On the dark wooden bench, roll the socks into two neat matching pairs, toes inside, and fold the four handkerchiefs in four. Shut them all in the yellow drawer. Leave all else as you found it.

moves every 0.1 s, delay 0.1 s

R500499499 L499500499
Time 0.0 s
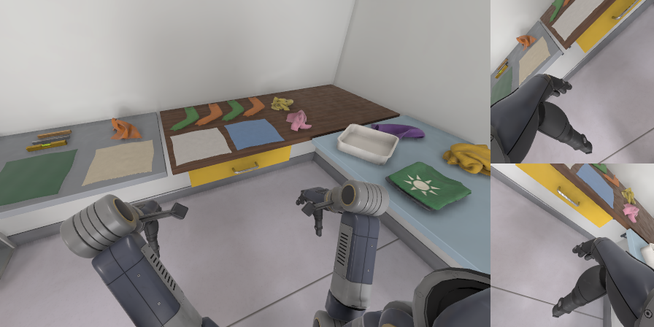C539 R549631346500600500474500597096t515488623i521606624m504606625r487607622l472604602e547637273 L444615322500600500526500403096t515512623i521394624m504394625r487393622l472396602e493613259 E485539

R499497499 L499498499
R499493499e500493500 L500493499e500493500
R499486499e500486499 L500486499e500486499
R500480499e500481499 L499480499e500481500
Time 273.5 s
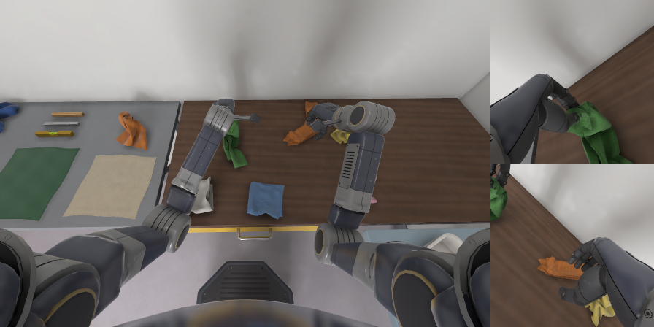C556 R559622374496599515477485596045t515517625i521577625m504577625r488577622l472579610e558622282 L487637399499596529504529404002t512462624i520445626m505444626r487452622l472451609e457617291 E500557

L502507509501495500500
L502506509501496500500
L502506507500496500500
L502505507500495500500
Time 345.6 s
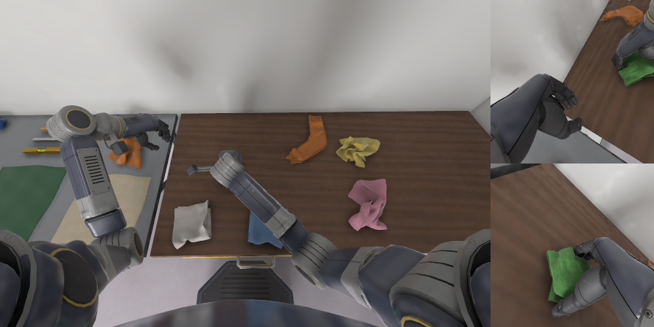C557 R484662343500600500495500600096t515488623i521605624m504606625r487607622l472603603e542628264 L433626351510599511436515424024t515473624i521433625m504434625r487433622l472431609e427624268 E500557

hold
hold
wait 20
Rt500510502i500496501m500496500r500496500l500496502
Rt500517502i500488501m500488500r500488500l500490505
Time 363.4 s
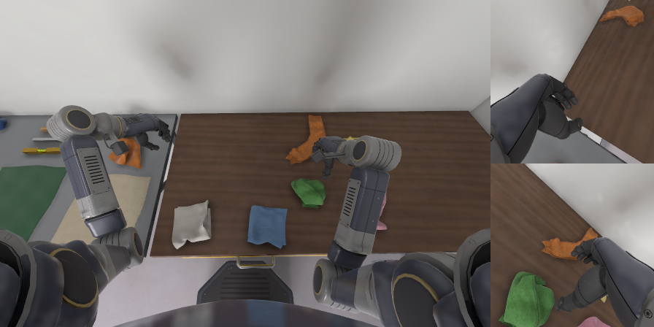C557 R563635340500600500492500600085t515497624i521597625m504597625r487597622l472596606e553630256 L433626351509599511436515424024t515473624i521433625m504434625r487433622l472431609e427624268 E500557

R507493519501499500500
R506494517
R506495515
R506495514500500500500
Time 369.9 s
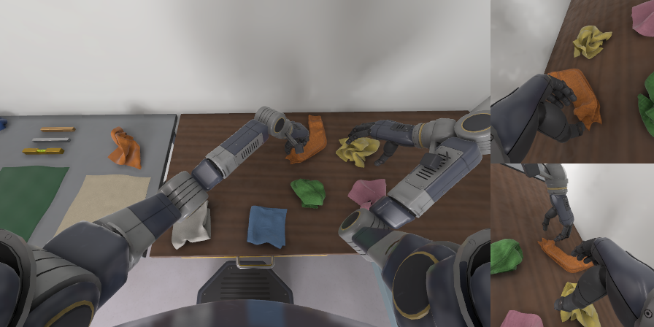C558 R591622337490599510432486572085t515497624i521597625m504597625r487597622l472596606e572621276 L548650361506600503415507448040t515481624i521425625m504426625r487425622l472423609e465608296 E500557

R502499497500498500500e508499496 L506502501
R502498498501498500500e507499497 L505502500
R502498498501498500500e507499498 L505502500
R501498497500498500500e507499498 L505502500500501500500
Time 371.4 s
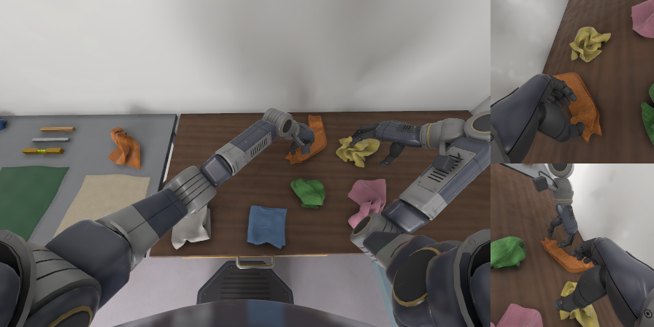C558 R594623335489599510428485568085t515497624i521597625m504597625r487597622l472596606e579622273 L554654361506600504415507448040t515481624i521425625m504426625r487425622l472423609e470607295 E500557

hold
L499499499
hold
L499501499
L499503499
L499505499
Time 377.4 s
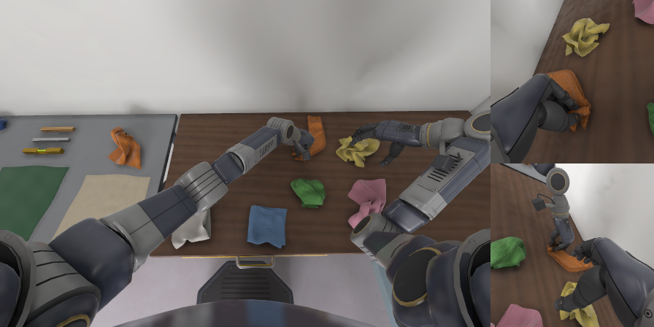C557 R593621336489599510429485568085t515497624i521597625m504597625r487597622l472596606e577620274 L556662365506600504414508449000t514463625i521448626m502450625r487453621l472451609e476601298 E500557

Li498525487
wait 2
L497502497500500499500
L497499497501500497500
L496497497502500497500i497527487m503512494
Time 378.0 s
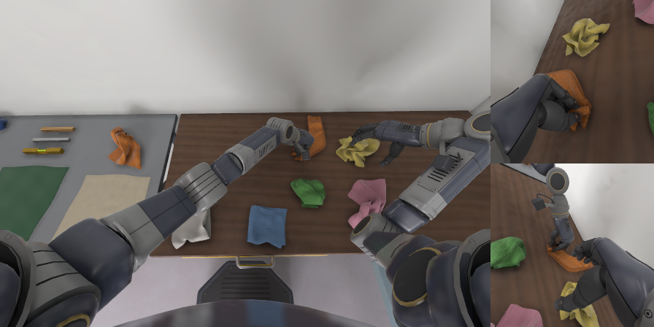C557 R593621336489599510429485568085t515497624i521597625m504597625r487597622l472596606e577620274 L556662365508600504414509449000t514462625i521447626m502450625r487453621l472451609e474603297 E500557

L496496497502500497500t506458477
L496495497502500496500
L496493498502500495500
L496493498503500495500
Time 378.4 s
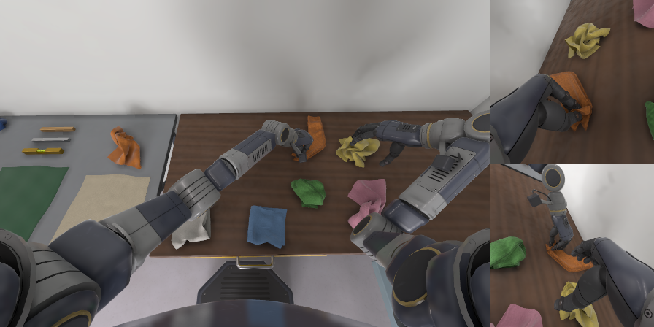C558 R594623335489599510428485568085t515497624i521597625m504597625r487597622l472596606e579622273 L556663363513599507415515449000t516463625i522448626m509449626r487453621l472451609e471609292 E500557

L496493498503500495500
L495493497503500495500
L495493497503500495500
L494494497503500495500
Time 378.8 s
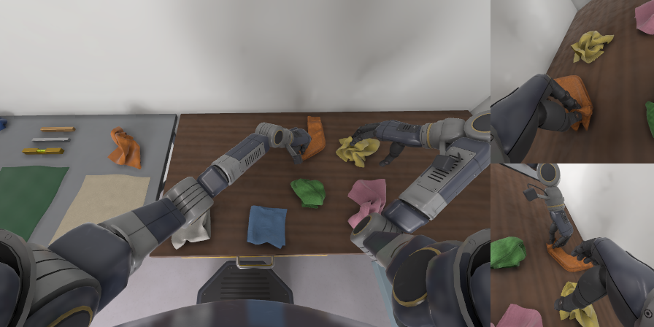C558 R594623335489599510428485568085t515497624i521597625m504597625r487597622l472596606e579622273 L555660363520597512417524450000t516463625i522448626m509449626r487453621l472451609e467614289 E500557

L494495496503500494500
L494497496504500493500
L493498497505500493500
L492498497505500493500
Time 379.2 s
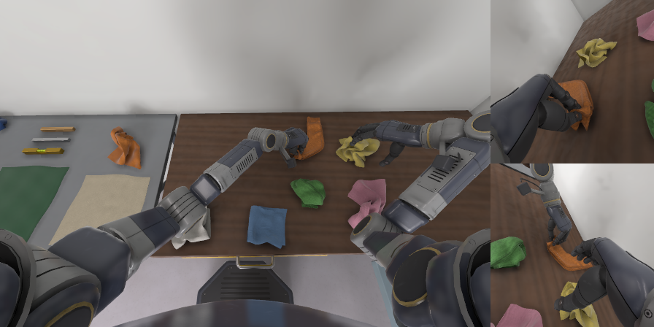C558 R594623335489599510428485568085t515497624i521597625m504597625r487597622l472596606e579622273 L553658362529594517420534451000t516463625i522448626m508449626r487453621l472451609e462619285 E500557

L491498496504500492500
L490499495504500491500
L489499495505500491500
L488500495506500491500
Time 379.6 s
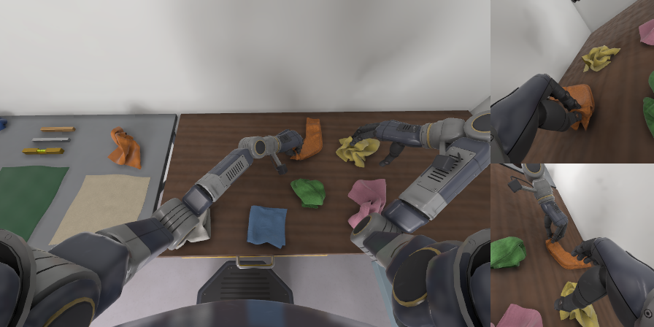C558 R594623335489599510428485568085t515497624i521597625m504597625r487597622l472596606e579622273 L550658361540588524425547454000t516462625i522448626m508449627r487453621l472451609e458623278 E500557

L487500495506500491500
L487500494505500491500
L486500494506500490500
L486501494506501490500
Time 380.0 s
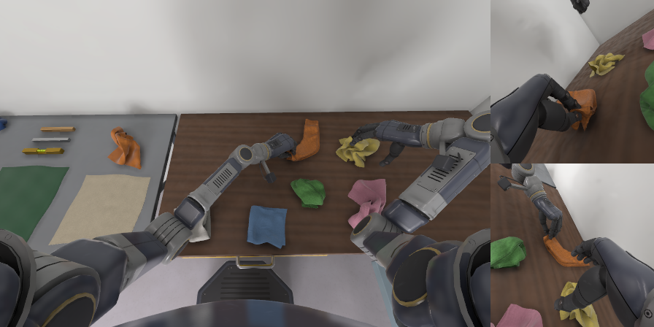C558 R593621336489599510429485568085t515497624i521597625m504597625r487597622l472596606e577620274 L544656360552580530432560459000t516462625i522448626m509449627r487453621l472451609e452625273 E500557

L486500495506501491500
L487500495505500492500
L488501495504500494500
L488502496503500496500
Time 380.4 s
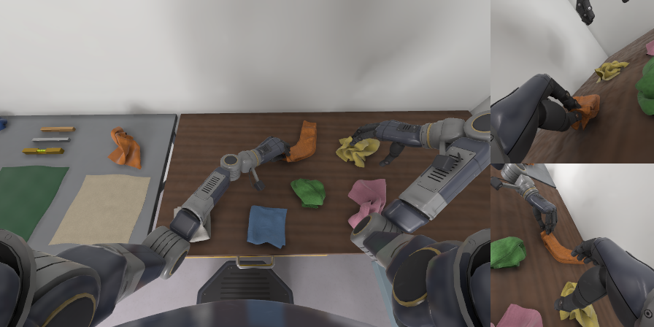C558 R593621336489599510429485568085t515497624i521597625m504597625r487597622l472596606e577620274 L538656359562570536440572464000t516462625i522448626m509449627r487453621l472451609e452628267 E500557

L487502496502500497500
L487503496501500497500
L488503496502500497500
L489503496502500497500
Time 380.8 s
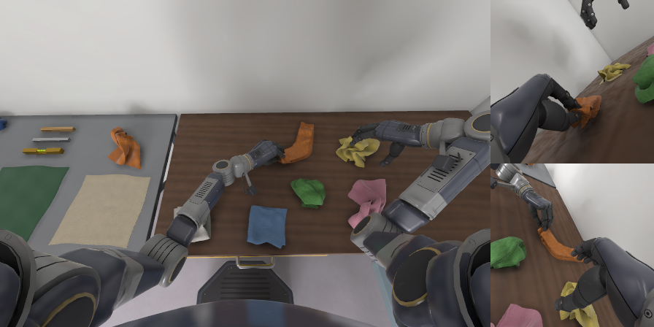C558 R593621336489599510429485568085t515497624i521597625m504597625r487597622l472596606e577620274 L533657358565566538444576466000t516462625i522448626m509448627r487453621l472451609e451629264 E500557

L489502496502500497500
L489502496501500497500
L489503496501500497500
L490502496501500499500
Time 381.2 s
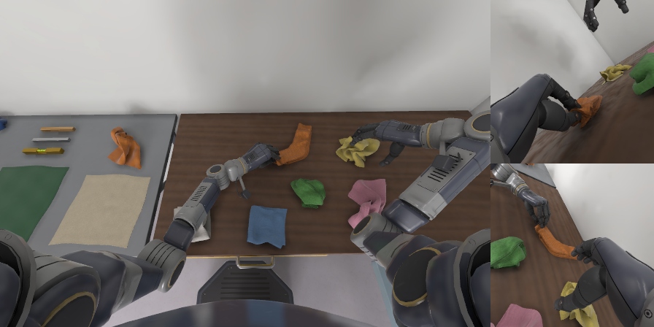C557 R593621336489599510429485568085t515497624i521597625m504597625r487597622l472596606e577620274 L529658356568562540447579468000t516462625i522448626m509448627r487453621l472451609e450629261 E500557

L491501496
L492501496499500501500
L492501497
L493501497
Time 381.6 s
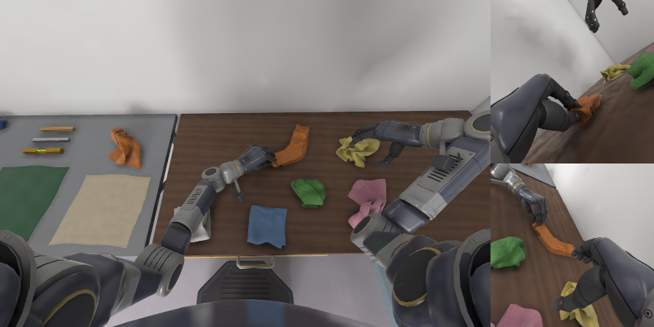C557 R593621336489599510429485568085t515497624i521597625m504597625r487597622l472596606e577620274 L525659355568562540447578468000t516462625i522448626m509448627r487453621l472451609e449630259 E500557

L494501497500500501500
L494500497
L493500497
L494500497
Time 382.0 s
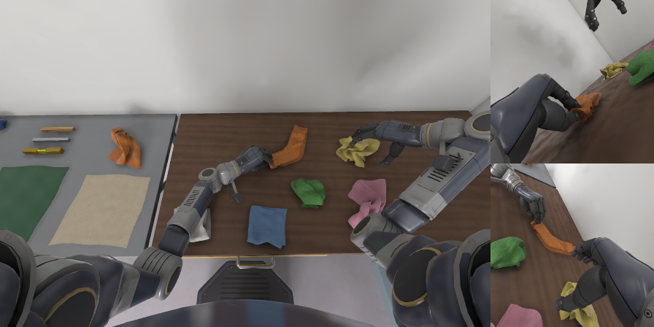C557 R593621336489599510429485568085t515497624i521597625m504597625r487597622l472596606e577620274 L523660354567563540446578468000t516462625i522448626m509448627r487453621l472451609e449630258 E500557

L495500497
L495500498499500501500
L495500498
L495500498
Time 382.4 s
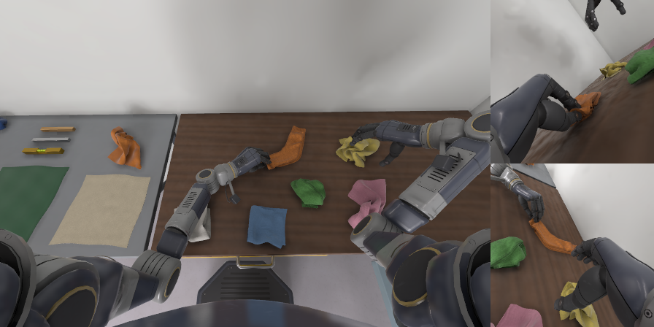C557 R593621336489599510429485568085t515497624i521597625m504597625r487597622l472596606e577620274 L521660353566564539445577467000t516462625i522448626m509448627r487453621l472451609e448630257 E500557

L495500498
hold
hold
hold
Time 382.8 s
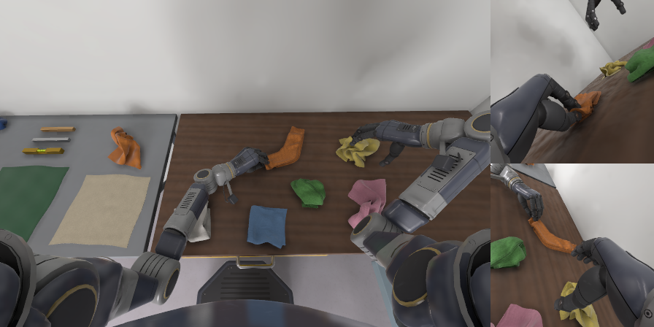C557 R593621336489599510429485568085t515497624i521597625m504597625r487597622l472596606e577620274 L519660353566564539445577467000t516462625i522448626m509448627r487453621l472451609e448630256 E500557

hold
Lt504462480i496524489m496512493r500498500l500499500
L499499499t501480491i498509496m496503496r500491501l499493501
L499498498500501501500t500502499i499493499m498490499r500487501l499484501
L498498498t499510500i499488499m501489499r500485500l501483500
L498498499500500501500t500512500i499487498m500486500r500489499
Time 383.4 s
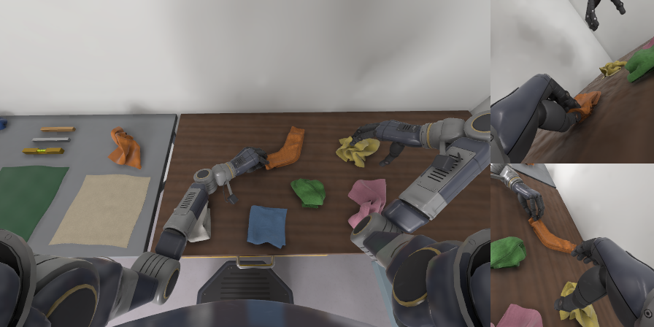C557 R593621336489599510429485568085t515497624i521597625m504597625r487597622l472596606e577620274 L519660353566565538444576467003t515462624i521444626m504443625r487443622l471440610e448630256 E500557

L499498499i500490499m500492500
L499498498500500501500t500503500i500497500m500497500
hold
L498499499m500501500
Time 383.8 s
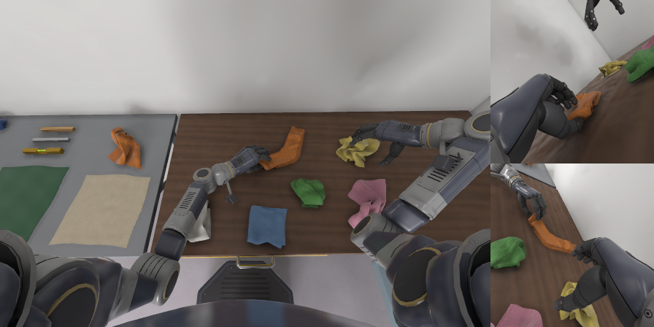C557 R593621336489599510429485568085t515497624i521597625m504597625r487597622l472596606e577620274 L519659352565566538443575467024t515473624i521433625m504434625r487434621l473432610e448631255 E500557

hold
hold
hold
L498498498499500501500t500508500i500492500m500491500r500491500l500491500
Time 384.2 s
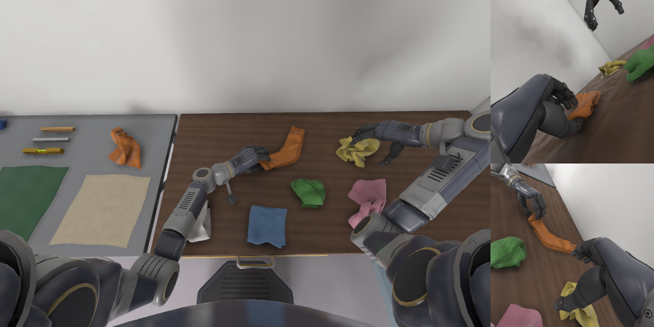C557 R593621336489599510429485568085t515497624i521597625m504597625r487597622l472596606e577620274 L519659353565566538443575467023t515472624i521434625m504435625r487434621l473432610e448631255 E500557

L496498497499500502500
L494498497499500502500t500507500
L494499497499500502500
L495498496498500502500t500504500i500499500
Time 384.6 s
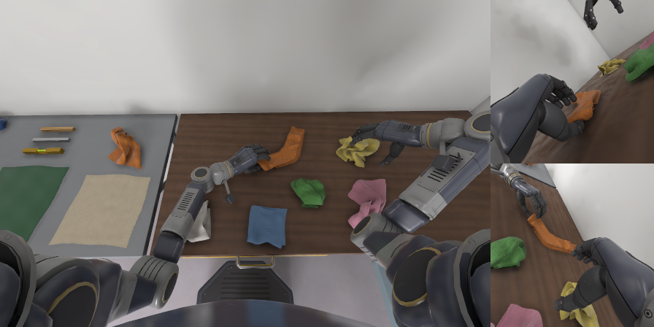C557 R593621336489599510429485568085t515497624i521597625m504597625r487597622l472596606e577620274 L517659352563568537441573466038t515479624i521426625m504426625r487425621l472423610e447631254 E500557

R499499499 L494498496498500503500
L494497496498500503500t500503500
L495495496498500503500
L496493497497500505500t500500501
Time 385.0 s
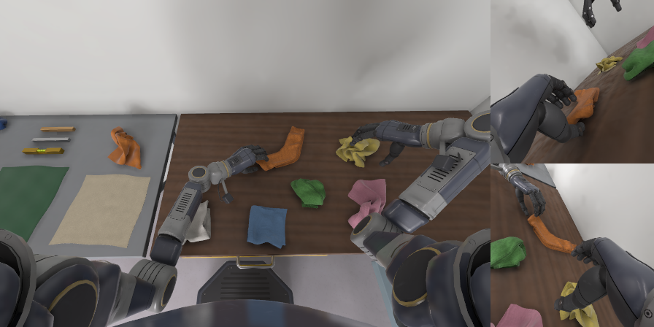C557 R593621336489599510429485568085t515497624i521597625m504597625r487597622l472596606e577620274 L515658350560572535438569463041t515482624i521426625m504426625r487425621l472423610e447631252 E500557

L497490498495501508500t500499500
L497485498494501510500
L498482499494500511500
L500483500493500512500
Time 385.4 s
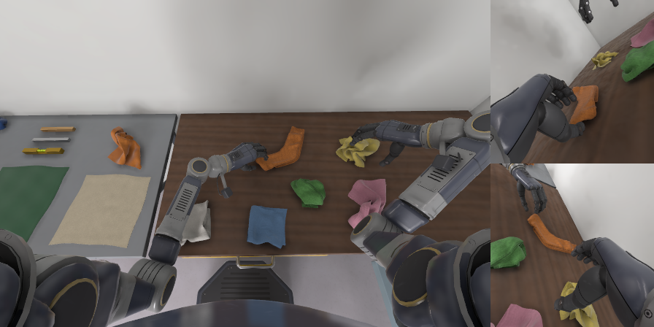C557 R593621336489599510429485568085t515497624i521597625m504597625r487597622l472596606e577620274 L513653349549583528428556459040t515481624i521426625m504426625r487425621l472423610e447631253 E500557

L502485500492500513500
L504487502492499514500
L506488504492500513500
L508489505492500512500
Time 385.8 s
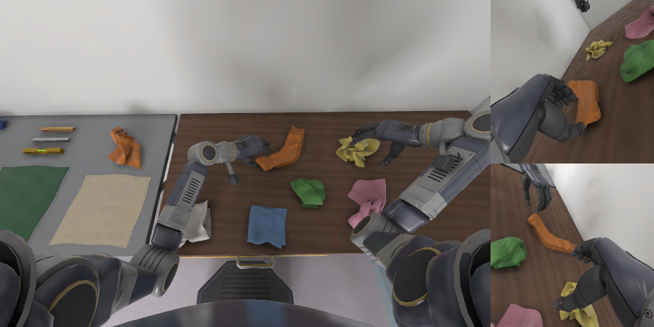C557 R593621336489599510429485568085t515497624i521597625m504597625r487597622l472596606e577620274 L515647350531593518419536453040t515481624i521426625m504426625r487425621l472423610e448629263 E500557

L509491505493500512500
L510491505494500511500e504489530
L510492506495499509500e505488529
L510494505495500508500
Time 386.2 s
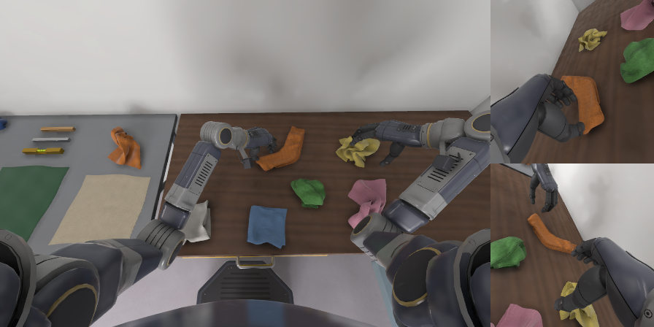C558 R593621336489599510429485568085t515497624i521597625m504597625r487597622l472596606e577620274 L518644353514599508415517450040t515481624i521426625m504426625r487425621l472423610e450624276 E500557

L510496504495500508500
L508496505496500507500
L508497504497500505500
L507497503497500505500
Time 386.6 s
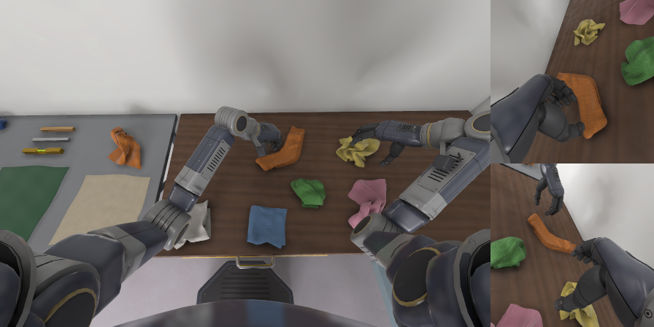C558 R593621336489599510429485568085t515497624i521597625m504597625r487597622l472596606e577620274 L522643355504600502414504449040t515481624i521426625m504426625r487425621l472423610e454619285 E500557

L506497503498500504500
L503498502499500502500
hold
hold
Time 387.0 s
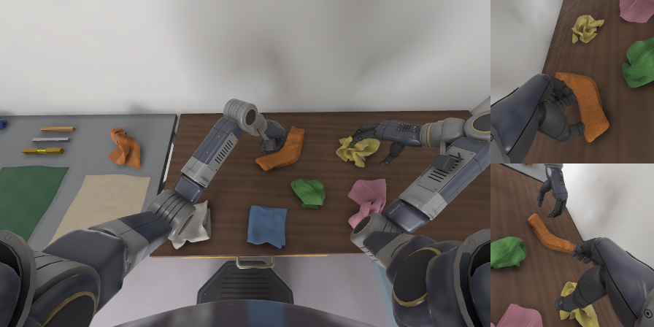C558 R594623335489599510428485568085t515497624i521597625m504597625r487597622l472596606e579622273 L525644354500600499414499448040t515481624i521426625m504426625r487425621l472423610e457619286 E500557

L499499499
hold
L501502499500501500500
L502505498500502500500
L502507498500502500500
L503509498500503501500
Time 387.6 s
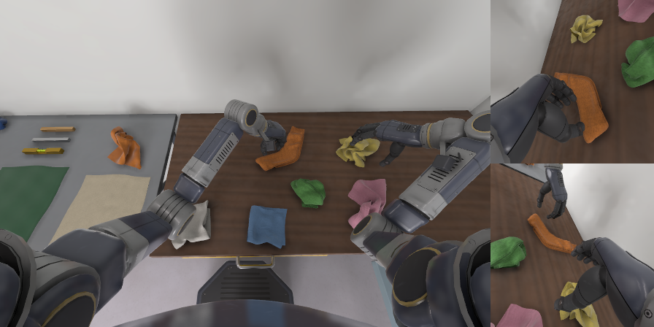C558 R593621336489599510429485568085t515497624i521597625m504597625r487597622l472596606e577620274 L525644356500600499413499451040t515481624i521426625m504426625r487425621l472423610e456617288 E500557

L504510498500503501500
L504510498500504500500
L504512497500504500500
L504512498500504501500
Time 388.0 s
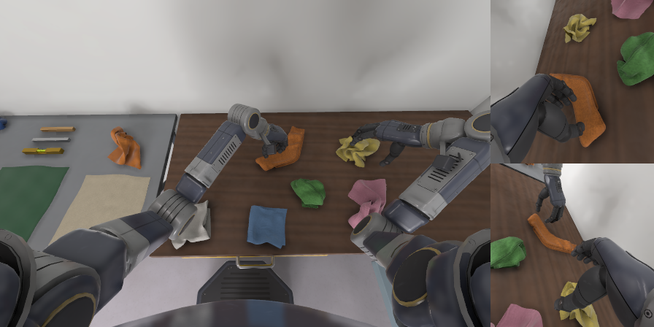C558 R593621336489599510429485568085t515497624i521597625m504597625r487597622l472596606e577620274 L527649355498600499410498455040t515481624i521426625m504426625r487425621l472423610e457616288 E500557

L502513498500505501500
L501512498500505500500
L500512499
L499511499
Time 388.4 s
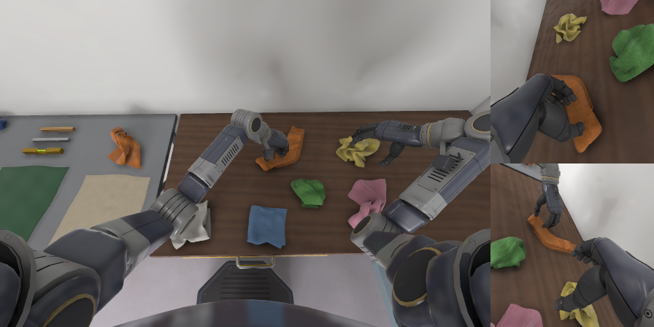C558 R594623335489599510428485568085t515497624i521597625m504597625r487597622l472596606e579622273 L529657353497600499408497461040t515481624i521426625m504426625r487425621l472423610e459618286 E500557

L499509499
L499508499
L499507499
L499506499
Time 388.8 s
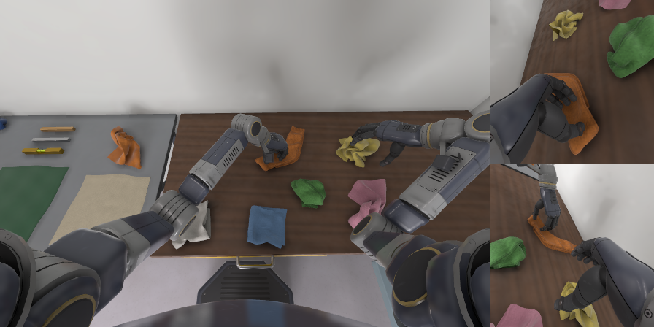C558 R593621336489599510429485568085t515497624i521597625m504597625r487597622l472596606e577620274 L528659355497600499408497461040t515481624i521426625m504426625r487425621l472423610e457617287 E500557

L499504499
L499503498
L499503498
L499502499
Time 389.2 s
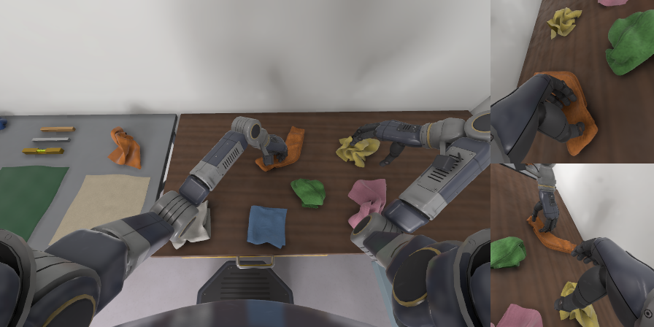C558 R593621336489599510429485568085t515497624i521597625m504597625r487597622l472596606e577620274 L528661355497600499408497461040t515481624i521426625m504426625r487425621l472423610e457617287 E500557

hold
hold
hold
L500501499
L499502499
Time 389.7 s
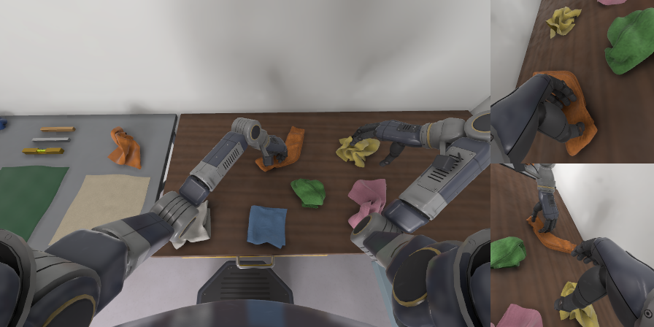C558 R593621336489599510429485568085t515497624i521597625m504597625r487597622l472596606e577620274 L528662355497600499408497461040t515481624i521426625m504426625r487425621l472423610e457617287 E500557

L499502499
L499502499
L499502499
L499503499
Lt501499501
hold
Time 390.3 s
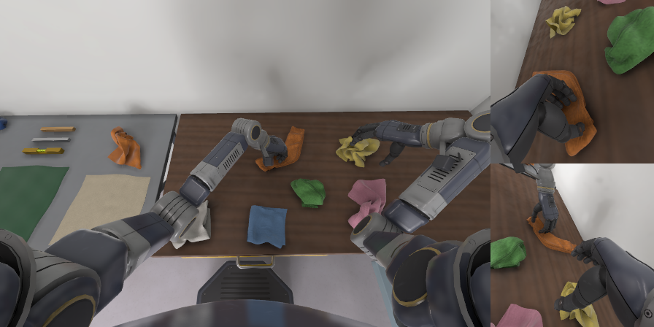C557 R593621336489599510429485568085t515497624i521597625m504597625r487597622l472596606e577620274 L528662355498600499408497461041t515482625i521426625m504426625r487425621l472423610e458617287 E500557

Li500499501
Lt501498500m500500501
L499504498
hold
Lm500499500
L498503498500501500500t500498499
Li500499500
L499504498500500500500t500498499
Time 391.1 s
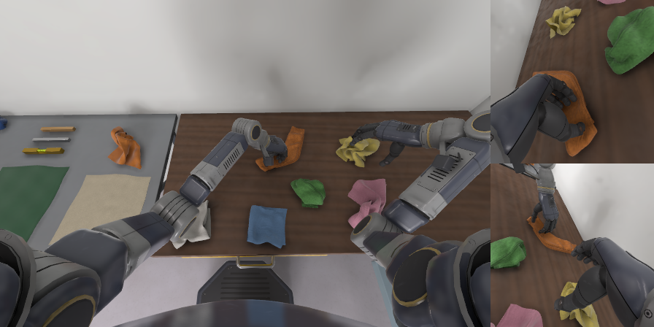C557 R593621336489599510429485568085t515497624i521597625m504597625r487597622l472596606e577620274 L528662355497600499408497462040t515481624i521426626m504426625r487425621l472423610e458617287 E500557

Lt500498500
L499503498
Li500499499
hold
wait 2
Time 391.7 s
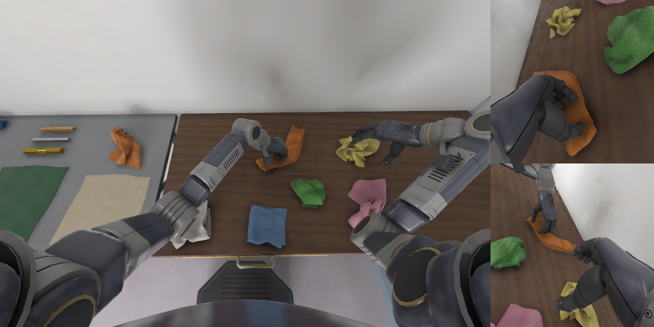C557 R593621336489599510429485568085t515497624i521597625m504597625r487597622l472596606e577620274 L528662355497600499408497462040t515481624i521425625m504426625r487425621l472423610e458617287 E500557

Lt500495500i500502501m500504500r500504500l500503500
Li500503501m500505500
Li500504500m500505500r500504500l500503500
Lt500495500i500505500m500505500r500504500l500504500
Li500505500m500505500r500504500
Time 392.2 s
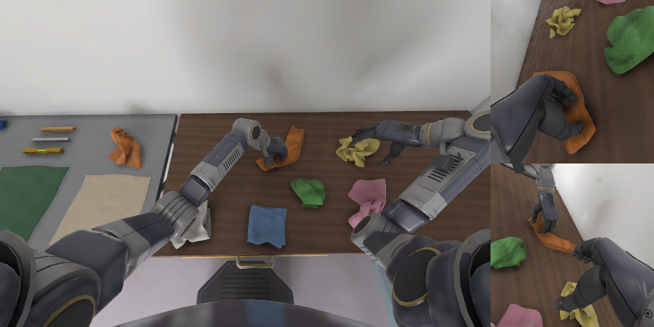C557 R593621336489599510429485568085t515497624i521597625m504597625r487597622l472596606e577620274 L528662355497600499408497462033t515478624i521429625m504430625r487430621l472426610e458617287 E500557

Lt500495500i500504500m500505500r500504500l500504500
Lt501495500i500505500m500505500r500504500l500505500
Lt501495500i500505500m500505500r500504500l500505500
Lt501494500i500505500m500506500r500504500l500506500
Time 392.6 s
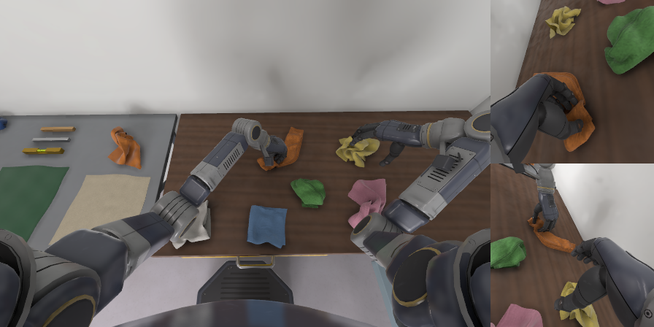C557 R593621336489599510429485568085t515497624i521597625m504597625r487597622l472596606e577620274 L528662355497600499408497462024t514475625i521435625m504436626r487435621l472432610e458617287 E500557

Lt500494500i500505500m500506500r500504500l500506500
Lt500494500i500505500m500506500r500504500l500506500
Lt501493500i500505500m500506500r500504500l500506500
L499503499t501492499i500505500m500506499r500504500l500506500
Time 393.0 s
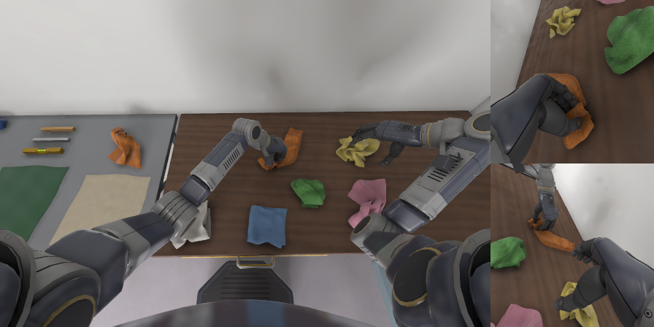C557 R593621336489599510429485568085t515497624i521597625m504597625r487597622l472596606e577620274 L528662355497600499408497462013t514470625i521441625m504443626r487440621l472440610e458617287 E500557

Lt501494499i500505500m500506499r500504500l501506500
Lt501498499i500506499m500506499r500504500l501506499
Li500506499m500506499r500504500l500506499
L498503498i500506499r500505500
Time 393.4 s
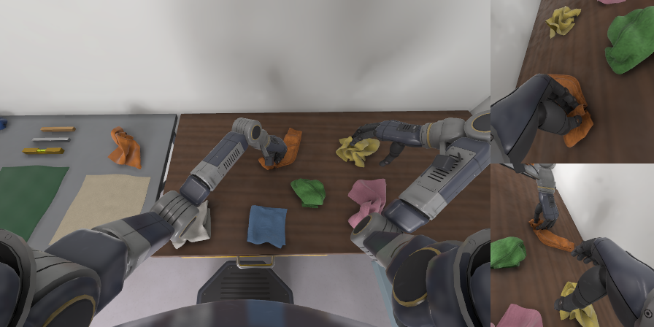C557 R593621336489599510429485568085t515497624i521597625m504597625r487597622l472596606e577620274 L528662355497600499408497462006t514469625i521446626m504449626r487445621l473448609e458617287 E500557

Li500505499r500505500
Li500506499r500505500
L498504498t502482495i499508497m501505498r500504500
Lt504468487i498515493m501509495
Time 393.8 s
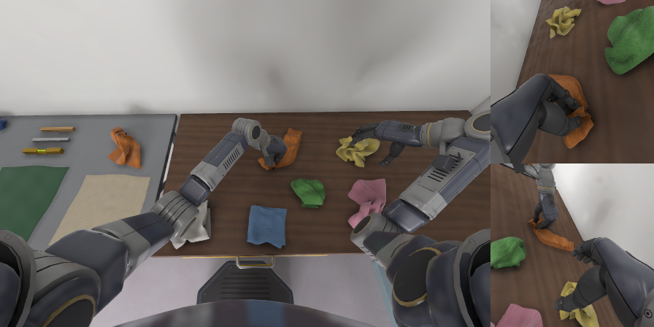C557 R594623335489599510428485568085t515497624i521597625m504597625r487597622l472596606e579622273 L529664354497600499408497461004t514469625i521449626m504451626r487451622l472451609e459619285 E500557

Lt506457479i498521489m501512493
hold
Lt506459479i499522489m501513493
hold
